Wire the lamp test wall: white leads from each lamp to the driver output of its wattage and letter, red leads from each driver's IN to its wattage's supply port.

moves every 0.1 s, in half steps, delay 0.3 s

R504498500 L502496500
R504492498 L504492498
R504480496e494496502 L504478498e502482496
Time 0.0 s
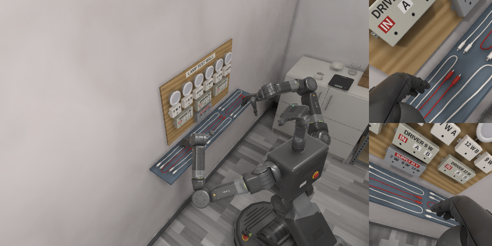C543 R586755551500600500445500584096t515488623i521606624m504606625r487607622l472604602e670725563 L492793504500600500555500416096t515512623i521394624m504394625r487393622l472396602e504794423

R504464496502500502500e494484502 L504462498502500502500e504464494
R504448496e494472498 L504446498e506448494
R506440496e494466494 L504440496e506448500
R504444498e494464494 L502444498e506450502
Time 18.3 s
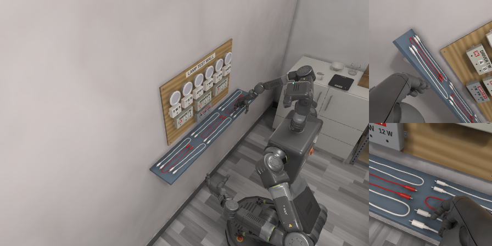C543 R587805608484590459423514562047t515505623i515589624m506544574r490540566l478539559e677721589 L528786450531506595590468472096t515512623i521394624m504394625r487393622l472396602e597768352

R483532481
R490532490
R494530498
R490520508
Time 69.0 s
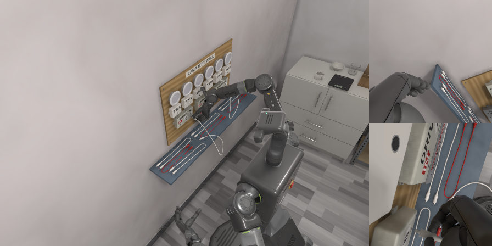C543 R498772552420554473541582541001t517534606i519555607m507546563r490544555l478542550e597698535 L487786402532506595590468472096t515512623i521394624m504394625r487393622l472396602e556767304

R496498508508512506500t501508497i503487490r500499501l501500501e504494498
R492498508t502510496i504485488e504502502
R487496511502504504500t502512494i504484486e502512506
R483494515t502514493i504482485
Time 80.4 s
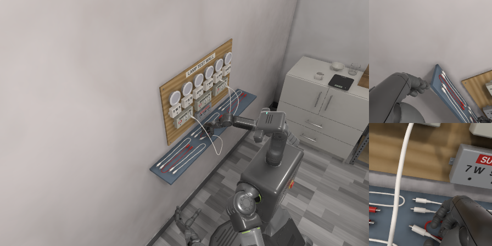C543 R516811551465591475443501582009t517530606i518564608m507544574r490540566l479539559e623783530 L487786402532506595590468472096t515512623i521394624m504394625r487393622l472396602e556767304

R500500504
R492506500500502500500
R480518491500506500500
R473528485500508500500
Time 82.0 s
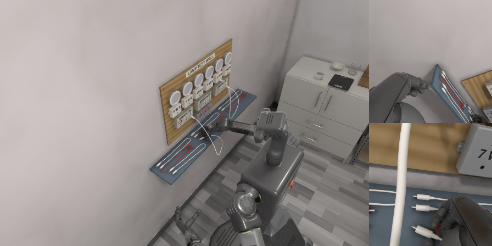C543 R513819552463590478448499585008t519531606i518564607m507544574r490540566l479539559e620787526 L487786402532506595590468472096t515512623i521394624m504394625r487393622l472396602e556767304

Rt500498502
Ri499501501
Rt500501501i500498500
R496508498t501504501i501495500
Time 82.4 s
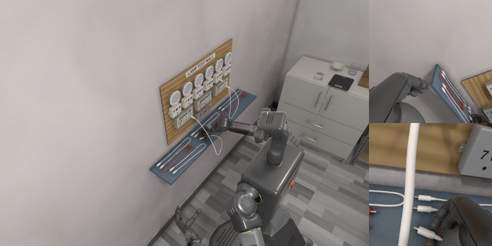C543 R511819552463590479448499585008t517531605i518563608m507544574r490540566l479539559e619788526 L487786402532506595590468472096t515512623i521394624m504394625r487393622l472396602e556767304

R492508496
Rt501504501i501495500
R496508498i500495500
Rt500500499i500497499
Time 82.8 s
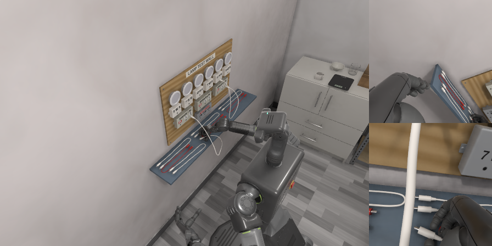C543 R511819552463590478448499585006t517532606i518561608m507544574r490540566l479539559e618788526 L487786402532506595590468472096t515512623i521394624m504394625r487393622l472396602e556767304

Rt501508495i502491494m500500498r500500498l500500498
Rt502515491i504485490m500500497r500500497
R500502498t502517490i503484489m500500497l501500497
R500480500t502518490i504483489m500500497r500500497
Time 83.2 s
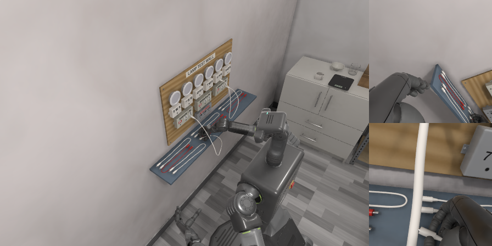C543 R510819551463590478448499585001t518535606i518557608m507544574r490540566l479539559e618788526 L487786402532506595590468472096t515512623i521394624m504394625r487393622l472396602e556767304

R500456500i504482489m500500497r500500497l501501498e499482516
R498456502t502516491i504483490m500500497r500500497l500500498
Rt501512494i502487493m500500497r500500497l500500498
Rt501508496i502492495m500500497l500500498
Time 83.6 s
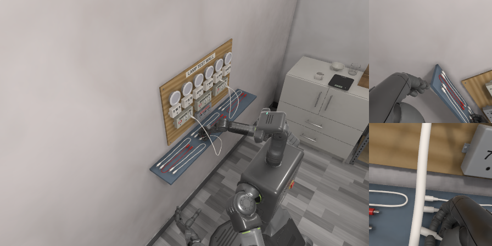C543 R511819551464591478448500585000t518536605i519556607m507544570r490540563l479539556e618788526 L487786402532506595590468472096t515512623i521394624m504394625r487393622l472396602e556767304

Ri501492495m500500497r500501497l500501498
Rm500500497l500501498
Rl500501498
Rm500501498r499501499
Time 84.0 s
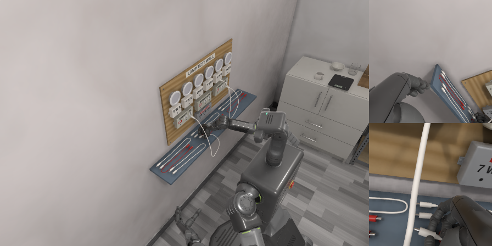C543 R510814551464591478448500585000t518536606i520556608m507544567r491540559l479540554e618786528 L487786402532506595590468472096t515512623i521394624m504394625r487393622l472396602e556767304

hold
R500492500496502500500
R502468494490510500500r500502499l500501500
R507438486480522501500
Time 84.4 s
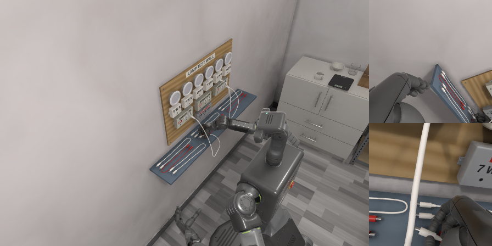C543 R510814551464591478448500585000t518535606i519556608m507544563r491541557l478541552e618786528 L487786402532506595590468472096t515512623i521394624m504394625r487393622l472396602e556767304

R511404474470534501500
R513380469460542500500
R514364465456546500500t501511494i502490494
R514364465456546500500t502513493i503488492e439464523
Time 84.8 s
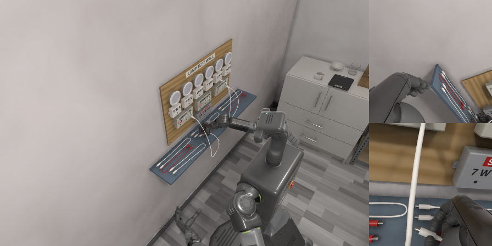C543 R511808550462589475454505588000t518535606i519556608m507545562r490543556l478542551e617785529 L487786402532506595590468472096t515512623i521394624m504394625r487393622l472396602e556767304

R514364463456546500500t502515492i503486491e441446529
R514364463456546500500t502517490i503484489e452416542
R513364467454548500500t502518489i504483488e466392549
R507374474454548498500e474382545
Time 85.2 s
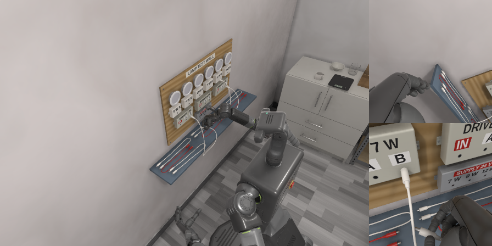C543 R514783543452580465481529594000t518536606i519556607m507545562r490543556l478542551e608781532 L487786402532506595590468472096t515512623i521394624m504394625r487393622l472396602e556767304

R490392492454546500500e473388533
R467416515454546500500e471400523
R438446541454546500500e465416512
R421470559458544500500e460428504
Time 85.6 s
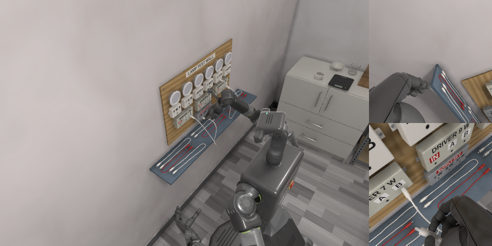C543 R516761536441570461506552585000t518536606i519556608m507545562r490543556l478542551e601763540 L487786402532506595590468472096t515512623i521394624m504394625r487393622l472396602e556767304

R425488563466536500500
R444496550476526501500
R469500529488514501500
hold
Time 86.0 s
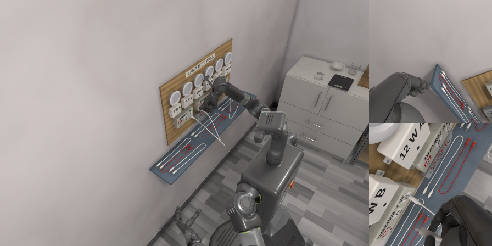C543 R506745541427557462531576557000t517536605i519556607m507545562r490543556l478542551e594746543 L487786402532506595590468472096t515512623i521394624m504394625r487393622l472396602e556767304

Rt502516491i503485490
Rt502512494i503488493m500501499r500501499l500500499
Rt501508496i501492495
hold
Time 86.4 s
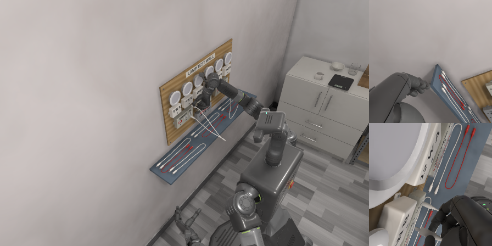C543 R498744548423553465537582544000t517536605i519556607m507545562r490543556l478542551e588743542 L487786402532506595590468472096t515512623i521394624m504394625r487393622l472396602e556767304

R498500502m500500501
Rr500499500
hold
hold
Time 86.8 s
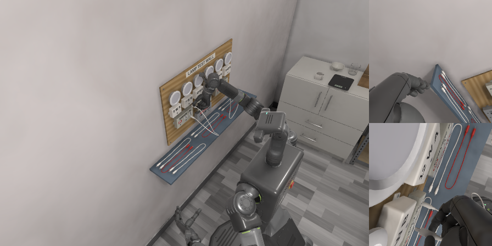C543 R498744548423553465537582544000t517536606i519556608m507546561r490544555l478542550e589743542 L487786402532506595590468472096t515512623i521394624m504394625r487393622l472396602e556767304

hold
hold
hold
hold
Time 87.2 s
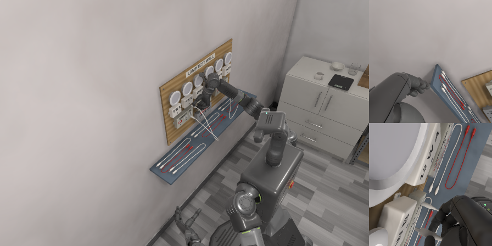C543 R498744548423553465537582544000t517536606i519556607m507546562r490543555l478542550e588743542 L487786402532506595590468472096t515512623i521394624m504394625r487393622l472396602e556767304

hold
hold
hold
hold
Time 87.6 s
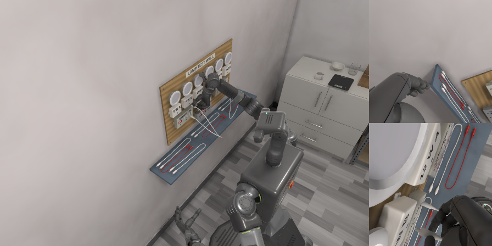C543 R498744548423553465537582544000t517536606i519556607m507546562r490543555l478542550e588743542 L487786402532506595590468472096t515512623i521394624m504394625r487393622l472396602e556767304

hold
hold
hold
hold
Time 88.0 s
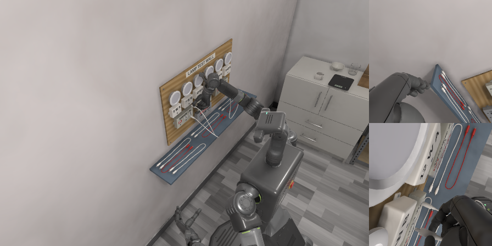C543 R498744548423553465537582544000t517536606i519556607m507546562r490543555l478542550e588743542 L487786402532506595590468472096t515512623i521394624m504394625r487393622l472396602e556767304

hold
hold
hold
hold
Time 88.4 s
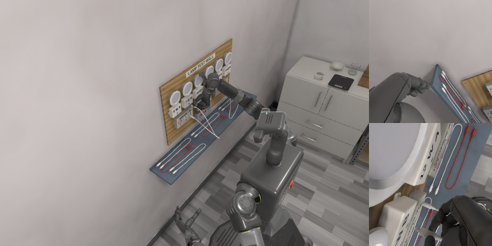C543 R498744548423553465537582544000t517536606i519556607m507546562r490543555l478542550e588743542 L487786402532506595590468472096t515512623i521394624m504394625r487393622l472396602e556767304

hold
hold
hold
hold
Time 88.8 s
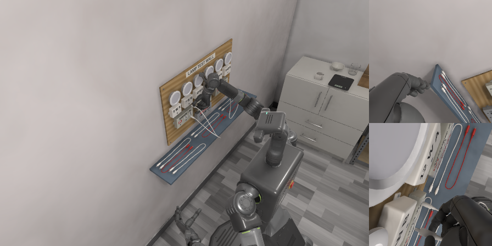C543 R498744548423553465537582544000t517536606i519556607m507546562r490543555l478542550e588743542 L487786402532506595590468472096t515512623i521394624m504394625r487393622l472396602e556767304

R494498506498506498500
R487494511498510496500
R481494515
R483498515500504500500
R489500512504506504500
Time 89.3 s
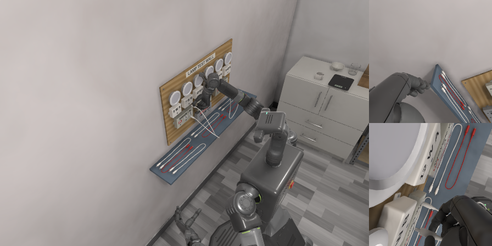C543 R498744548422553466537582543000t517536606i519556607m507546563r490543555l478542550e588743542 L487786402532506595590468472096t515512623i521394624m504394625r487393622l472396602e556767304

R494498508506512506500
R494498508t502510495i502490495m500499500r499500501l501500501
R488498509502506502500t503512494i503488493
R483498513t503514492i503486491
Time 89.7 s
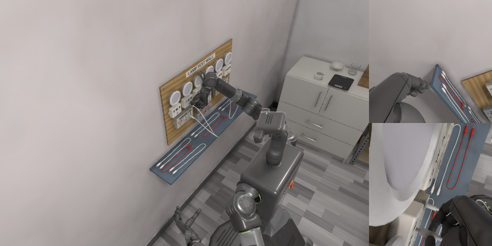C543 R495744550421554470540582542000t517536605i519556607m507546563r490543555l478542550e585741541 L487786402532506595590468472096t515512623i521394624m504394625r487393622l472396602e556767304

R479496513t504516491i504484490
R483496513t504517490i504483488
R485496511t504518489i504482487
hold
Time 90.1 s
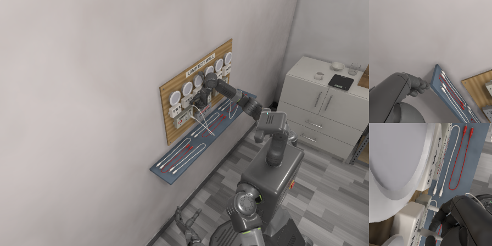C543 R494743551419553474540582542000t516536605i518556608m507545563r489543556l478542551e585741541 L487786402532506595590468472096t515512623i521394624m504394625r487393622l472396602e556767304

Rt505517490i504481487
hold
hold
hold
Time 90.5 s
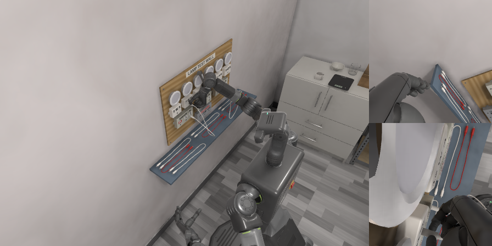C543 R493743552419553474541582541000t516537605i518557608m507545563r489543556l478542551e584741540 L487786402532506595590468472096t515512623i521394624m504394625r487393622l472396602e556767304

hold
hold
hold
hold
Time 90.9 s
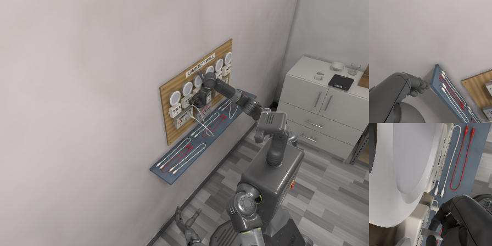C543 R493743552419553475540582541000t516537605i519557608m507545563r489543556l478542551e584741540 L487786402532506595590468472096t515512623i521394624m504394625r487393622l472396602e556767304

hold
hold
hold
R498498502
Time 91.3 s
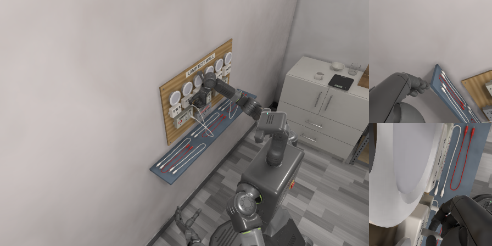C543 R493743552419553475540582541000t516537605i519557608m507545563r489543556l478542551e584741540 L487786402532506595590468472096t515512623i521394624m504394625r487393622l472396602e556767304

R504498496
R504498496
hold
Rt504516491i504483488r500500499
R502498498t503512494i502487491m500501499r500501499l500500499
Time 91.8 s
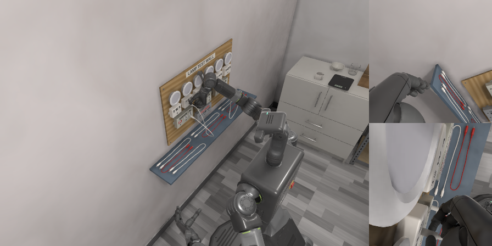C543 R493743552419553475540582541000t516537605i519557608m507545563r489543556l478542551e584741541 L487786402532506595590468472096t515512623i521394624m504394625r487393622l472396602e556767304

Rt503511495i503488492
Rt503513493i503486490
Rt503515491i503484488m500500501
Rt503517490i504483488
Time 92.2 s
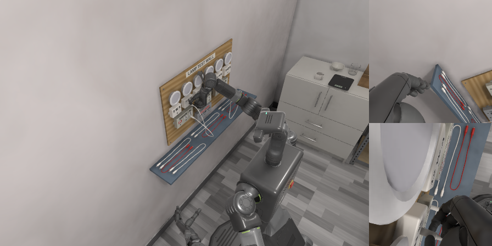C543 R493744552419553474540582542000t518536605i519556608m507545562r490543556l478542551e585741541 L487786402532506595590468472096t515512623i521394624m504394625r487393622l472396602e556767304

Rt503518489i504482487r500499500
hold
Rt503517490
Rt501509496i502491495
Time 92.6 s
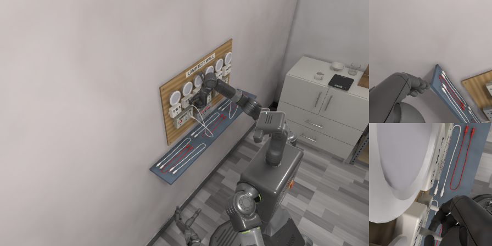C543 R493744551419553474540582542000t518536606i519556608m507546563r490543555l478542550e585741541 L487786402532506595590468472096t515512623i521394624m504394625r487393622l472396602e556767304

Rt500499500i500499500r500501500
Ri500501500
Rt500498500i499502500
Rt500498500i499502499
Rt500496500i499503499
Rt500496500i499506499m500499505r500499502l500500503
Rm500499506r500497504l500499503
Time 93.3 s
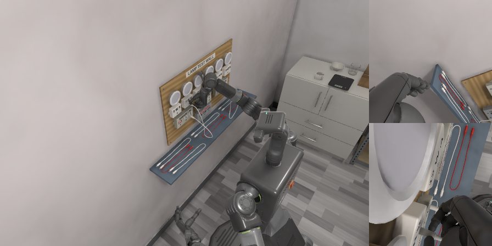C543 R494743551419553474540582542002t518534606i519558609m507546563r490544555l478542550e585741541 L487786402532506595590468472096t515512623i521394624m504394625r487393622l472396602e556767304

Ri500503500m500500506r500497507l501498506
Rt499500500m500500506r500499503l501499503
Rm500499505r500500502l501498505
Rr500500502e492512496
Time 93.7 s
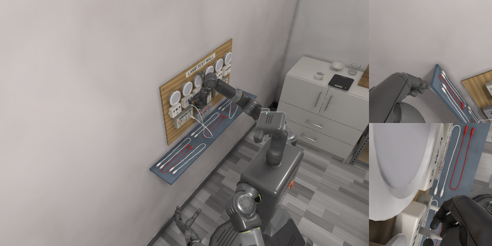C543 R494743551419553475540582542009t518530606i518564607m507545567r490542558l478542552e585741541 L487786402532506595590468472096t515512623i521394624m504394625r487393622l472396602e556767304

Rm499499502e482522491
R508496502r500500502l500500502
R528486503m500500501r500500502e522498507
R556482496r500500502e549498516
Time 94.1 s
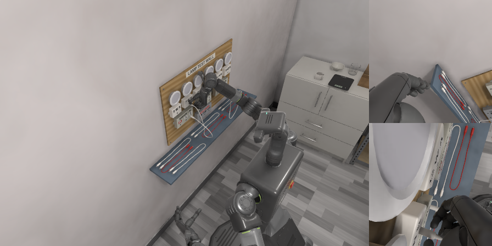C543 R494743551419553475540582542009t517530606i518564607m507544573r490541562l478539558e585742541 L487786402532506595590468472096t515512623i521394624m504394625r487393622l472396602e556767304

R589488478500498502500r500500502e573518519
R604502461504492508500e593544516
R602508456515480523500
R588514458522468537500
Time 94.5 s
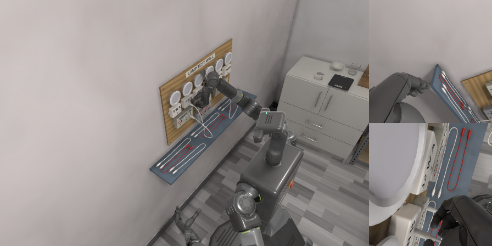C543 R498741551419553475540582542009t517530606i518564607m506543574r490541565l478539560e587743541 L486786402532506595590467472096t515512623i521394624m504394625r487393622l472396602e556767304

R576524461526462543500
R566534465526462543500
R553540468524466537500
R543542472521470533500
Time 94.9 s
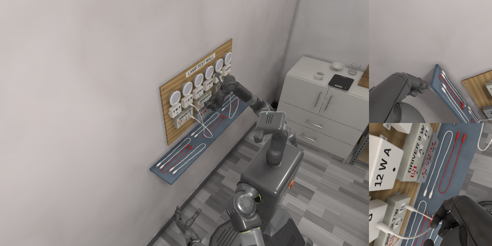C543 R517742543415544470524582552009t517530606i518564607m506543574r490541566l478539560e609753544 L487786402532506595590468472096t515512623i521394624m504394625r487393622l472396602e556767304

R535542474519474531500
R531540475517476529500
R529536477517476527500e574532447
R529538477517476527500e545576438
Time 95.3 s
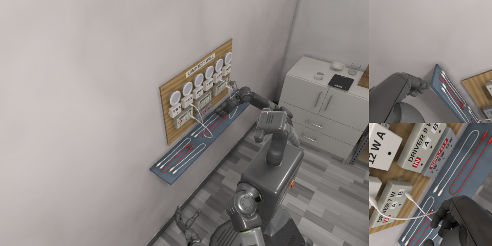C543 R529749536414527456490574566009t517530606i518564607m506544574r490541566l478539560e637761537 L487786402532506595590468472096t515512623i521394624m504394625r487393622l472396602e556767304

R535548472519472533500e538604418
R544560466522468539500e537614396
R548566460526466541500
R544574452524470539500
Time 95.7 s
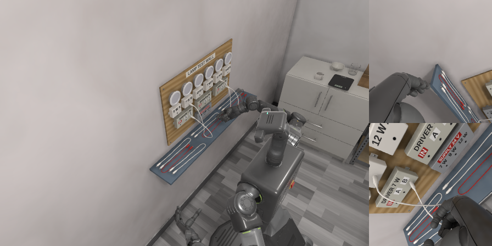C543 R535755531418517445465561571009t517530606i518564607m506544574r490541566l478539560e652767528 L487786402532506595590468472096t515512623i521394624m504394625r487393622l472396602e556767304

R539590436517480525500
R535602423508490510500
R527594427
R519572443
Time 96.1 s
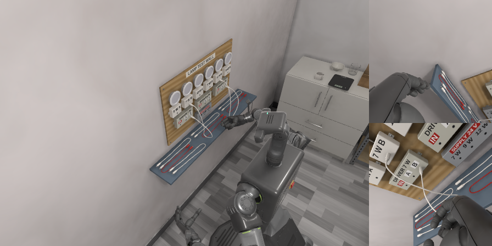C543 R545767523428507431438538568009t517530606i518564607m506544574r490541566l478539560e658788506 L487786402532506595590468472096t515512623i521394624m504394625r487393622l472396602e556767304

R507540470
R501516488
hold
hold
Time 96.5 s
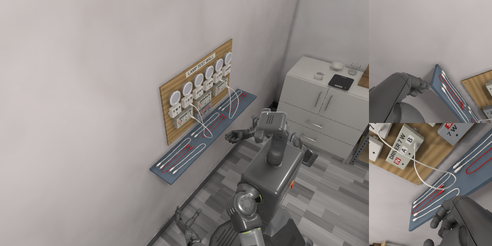C543 R551784509431505428433532567009t517530606i518564607m506544574r490541566l478539560e662797485 L487786402532506595590468472096t515512623i521394624m504394625r487393622l472396602e556767304

hold
B500499500
B500495500
B500489500
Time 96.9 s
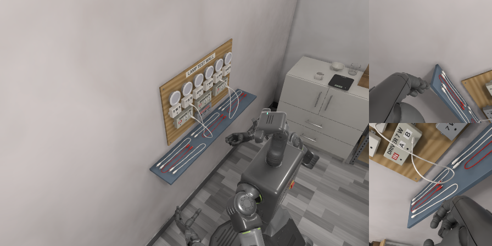C543 R551787508431506428433533567009t517530606i518564607m506544574r490541566l478539560e663797483 L487786402532506595590468472096t515512623i521394624m504394625r487393622l472396602e556767304

B500482500
B500475500
B500469500
B500464500
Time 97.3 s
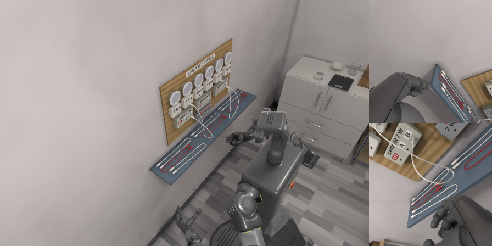C543 R552786508431506428433533567009t517530606i518564607m506544574r490541566l478539560e664797484 L488786403532506595590468472096t515512623i521394624m504394625r487393622l472396602e557767305

B500459500
R498500502 B500454500
B501449500
B501444500
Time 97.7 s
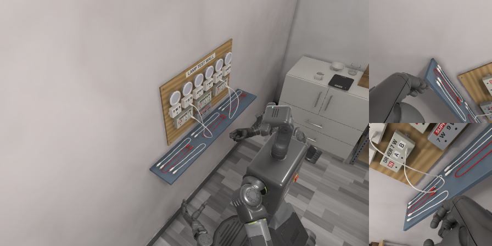C543 R560786518431506428433533567009t517530606i518564607m506544574r490541566l478539560e672797494 L496786413532506595590468472096t515512623i521394624m504394625r487393622l472396602e565767314

B500440500
B500437500
B500433500
B501431500
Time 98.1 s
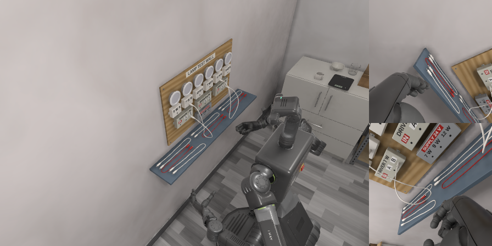C543 R571786532431506428433533567009t517530606i518564607m506544574r490541566l478539560e685797510 L507786426532506595590468472096t515512623i521394624m504394625r487393622l472396602e578767330

B500428500
B500427500
B500426500
B501426500
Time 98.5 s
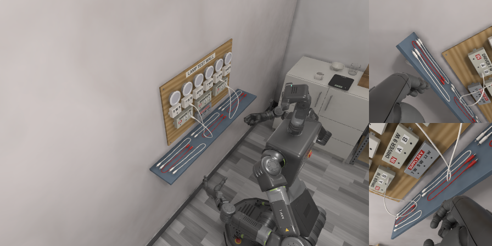C543 R590786555431506428433533567009t517530606i518564607m506544574r490541566l478539560e702797530 L526786449532506595590468472096t515512623i521394624m504394625r487393622l472396602e595767351

B501426500
B500426500
B500426500
B500428500
